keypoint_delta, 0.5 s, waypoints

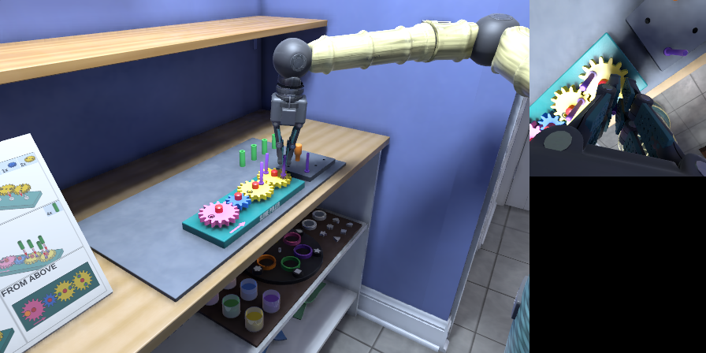R 51 384 879, -5 100 2, 100 5 -3, 7. Base. Camera 491, 0 45 89, 100 0 0

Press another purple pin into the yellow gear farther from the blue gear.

R499513501506500500493499500 B500500500
